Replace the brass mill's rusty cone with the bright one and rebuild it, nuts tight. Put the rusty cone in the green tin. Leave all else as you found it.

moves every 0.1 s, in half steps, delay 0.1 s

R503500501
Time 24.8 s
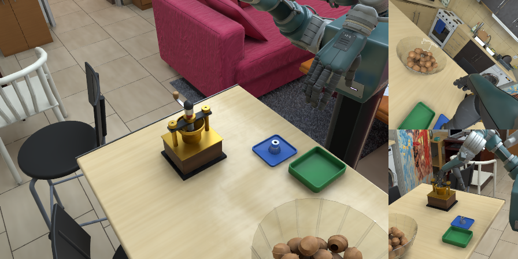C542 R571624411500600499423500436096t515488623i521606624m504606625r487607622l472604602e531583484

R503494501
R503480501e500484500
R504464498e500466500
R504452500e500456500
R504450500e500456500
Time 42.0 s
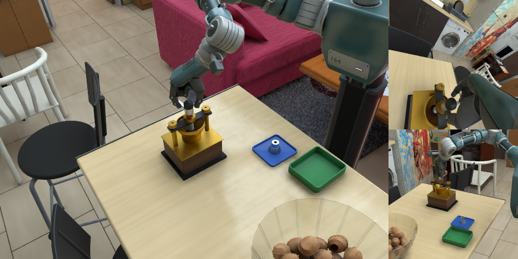C542 R484647438500600499401500517019t515523624i515570625m507544574r490540566l479539559e504594517

R504496500503594501500t500501500i500501500m500500501e535446412
R504496500500568500500t501508498i501493498m500500498r500500498l500501499
Rt502514496i502488496m500500497r500500497l500500497
R503500501502492499500t502515496i502485496m500500497
R503498501502454499500t502516496i502485496m500500497r500500497l501500497e498492529
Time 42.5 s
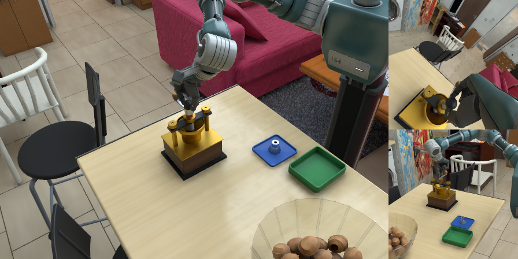C542 R484647438500600499435500576011t515528624i516565625m507544573r490541564l479539558e510585500

R501498502500420500500m500500497r500500497
R501500502500398500500m500500497l501501498
R500500500500390500500t500517495m500500497r500500497l500500498
R500500500499388498500
R500500500499388498500m500500497r500501497l500500498
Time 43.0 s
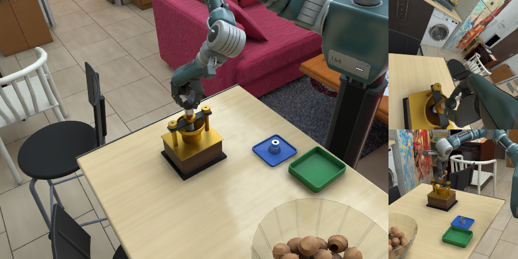C542 R485647438500600500401500516011t517528624i516563625m507544568r490541560l479540554e508586516

R500502500500388500500e497544596
R500502500500392500500m500500497r499501498l500501498
R500502500499398498500
R498502501497406499500e500540544
R498502501497410499500m500501499r500501499l500501499
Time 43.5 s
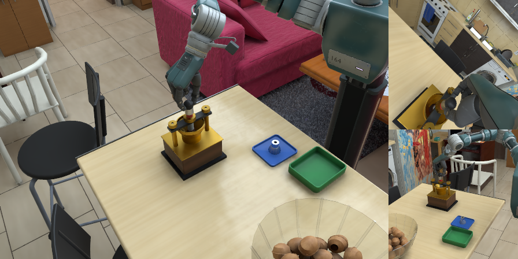C542 R485647438500600501432501427010t517528624i516563625m507544564r490541557l479540551e507597538

R500502500499412498500
R500502500499412498500t498516495r500502499e484556488
R500502500499408498500e476572467
R500502500499398498500e475566443
R502502499499390498500
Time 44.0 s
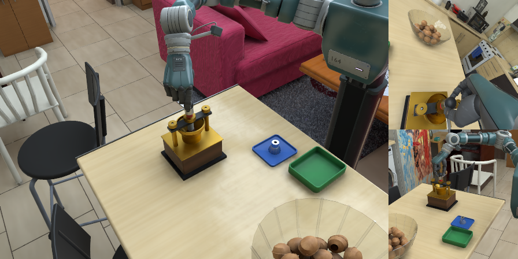C542 R484647438499600501506501400011t518529624i516564625m507545563r490543556l478541551e504609539

R502502499499388498500t497515495i502485495
R502502499499398498500t497510497i501490497
R502502499501424497500t499502500i500497500
R502502499501456497500t500499500i500501500e499494448
R502502499502496499500t500498500
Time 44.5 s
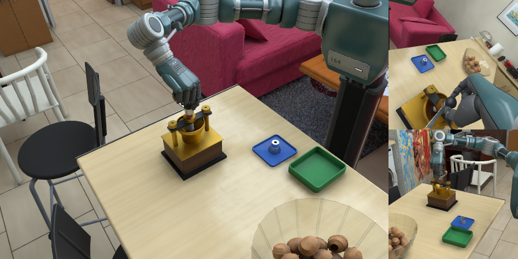C542 R484647438499600500581500442011t518529624i515565625m507545563r490543556l478541551e500615518

R504500500500534500500t500497500i501501500
R503498501500572500500t500497500i500502500
R503498501500596500500t499495500i500505500m500499503r500499502l500499501
R503498501501606502500t498495500i499505499m500500506r500498505l500499503e514490586
R504498500501606502500i499503500m500500506r500499504l501498506
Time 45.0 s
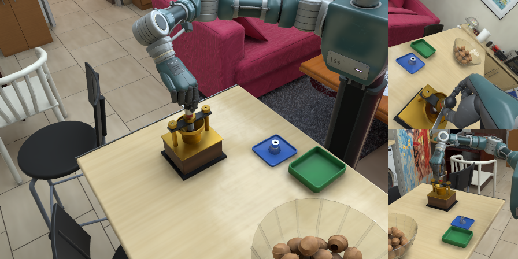C542 R484647438500600500553500415017t517525624i516569625m507544564r490543556l478541551e501614529

R504498500498600501500m499500506r500498506l500500504
R504500500498596501500m499499505l500500502
R504498500500594500500m500500502r500499504l500500502e508472514
R504498498500594500500m500500502
R504498498501596502500m500500502r500500502
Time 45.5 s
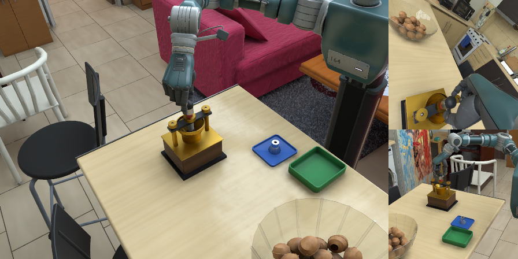C542 R484647439500600500467501406022t516522624i515573625m506543572r490540564l478540556e505609541

R504500498501602502500l501500502
R502498499501608502500
R504498500501612502500e492464418
R504498500501612502500t499499501i500499500
R504498498501614502500t500504500i501494499e499472395
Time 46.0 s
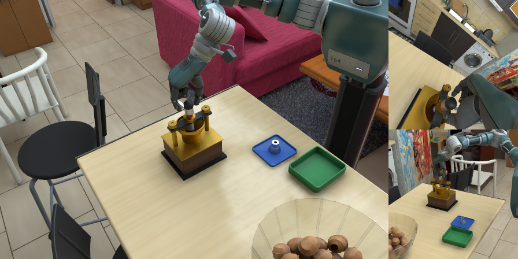C542 R484647439501600500405500470022t516522624i515573625m506543574r490540566l479540559e503602529

R506500499502612499500t499502500i500496500e509464393
R506498499503610501500t500508500i500492500e526438396
R506496499503602501500t500504500i500497500e536432405
R504494500501578502500t500504500i500495500e535444427
R503496501500544500500t500504500i499500500
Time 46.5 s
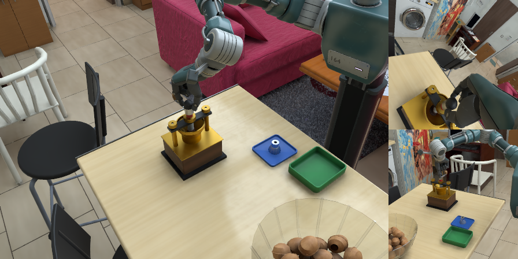C542 R485647438500600500423500563013t515527624i515566625m506543574r490540566l479540559e507589504

R503498501500502500500t500501500i500499500
R503500501502466499500t501507498i501492498m500500499r500500499e498496521
R501500502502428499500t501514496i502486496m500500497r500500497l500500497
R501500502499404498500t501514496
R501498502499392498500m500500497r500500497
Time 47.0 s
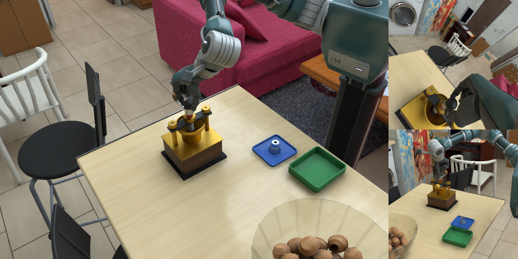C542 R484647438500600501418500557011t516528624i515564625m506543573r490540565l479540558e509584505

R501498502500388500500t500515496i502488496m500500497r500500497l501501498
R501500502500386500500t498517495i502486496m500500497l501501498e493534606
R501500502500388500500m500500497r500500497l501501498
R500500500500392500500m500500497l500500498
R498500501497396499500i503486495m500500497r500501497l500500498e501546570
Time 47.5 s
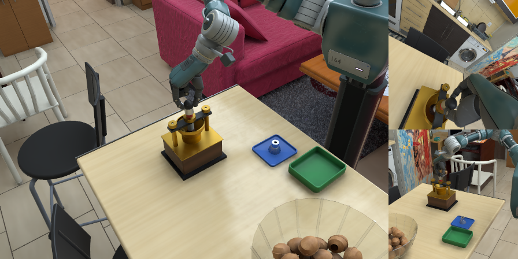C542 R485647438500600501407501462010t517529624i515563625m506544568r490540560l479541554e507591530

R498500501497402499500
R498500501497408499500m500500497r500501498l500501498
R498500501499412498500
R500500500499412498500e486546493
R499500498497408499500t497516495m500501499r499501499e478566475
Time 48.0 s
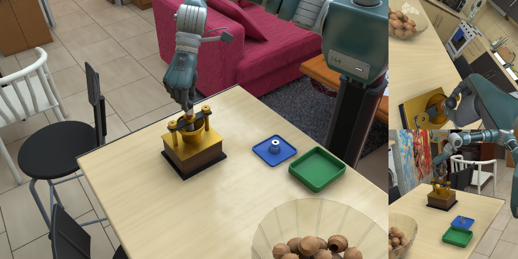C542 R485647438500600501469501405010t518529624i516564625m506544564r490541557l479541551e506601541

R500500500497400499500
R500500500499392498500
R501500497499390498500
R501500497499394498500t497512496i501487496r500501499
R502498499499416498500t499505499i500495499r500501500
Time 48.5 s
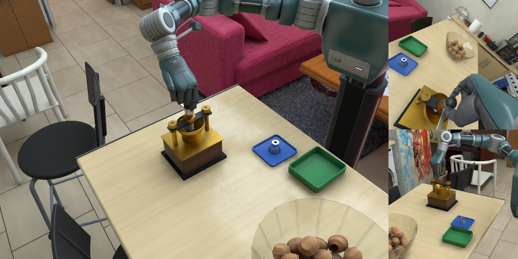C542 R484647438500600501556501417010t517530624i516564625m506545563r490542556l478542551e501612528

R502498499499442498500t500499500i500501500r500499500
R502498499500468500500t500499500r500499500
R504500498500488500500t500498500i501501500
Rt500497500i501501500
Rt499497500i500502500
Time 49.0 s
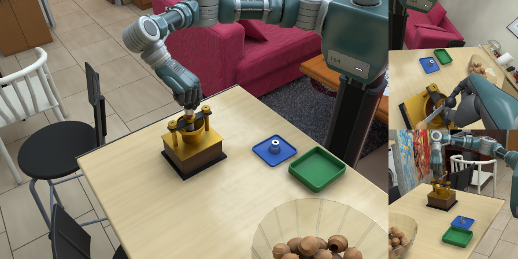C542 R484647438500600500587500451013t518528624i516567625m506545563r490541556l478542551e500614515

hold
Rt499498500m500499504r500499502l500499503
R504498500t498498500i499501500m500498507r500499506
R507498501i499501500m500498507r500500505l501498504
Ri499501500m500500506r500500503l501499504
Rm500501505r500500502l500500503
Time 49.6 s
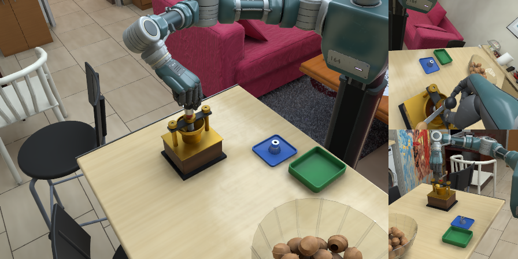C542 R484647438500600500587500451017t516524624i516569625m506543569r490540561l478540554e500614515

Rm500500502r500500502l500500503
Rm500501502r500500502
R504498498500506500500t500497500i500502500r500500502
R504498498500520500500r500500502l500500501
R503498501501546502500r500500502e502496543
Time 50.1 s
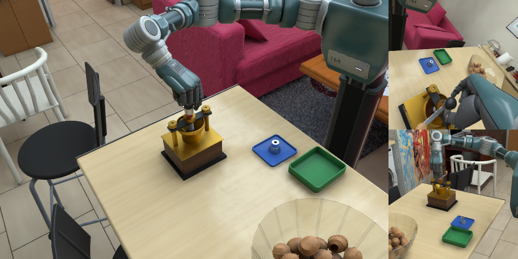C542 R484647438500600500586500449019t515523624i515570625m507543574r490540564l479539558e500614516

R501500502501578502500
R502498504501602502500
R503498503500608500500e517486587
R504498500498606501500
R504498498499600503500
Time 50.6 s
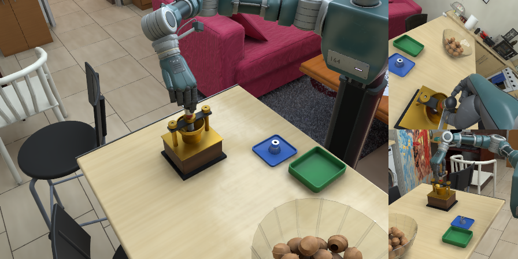C542 R484647439500600501533501405022t515521624i515572625m507544574r490540566l478540559e502612534

R504498498499596503500
R503498501498594501500
R503498501500594500500
R504498500500598500500e498468470
R505498498501604502500
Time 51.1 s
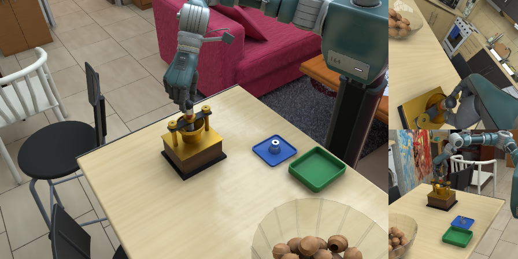C542 R484647439500600500449501414022t515521624i515572625m507544574r490540566l478540559e505607541

R504498498501608502500
R502500499501610502500e494464413
R504500498501612502500t500501500i500499500
R504498500501614502500t500506499i500494499m500500499r500500499e501472394
R506500499503614501500t500504500i500496500m499500500r500499500e514456393
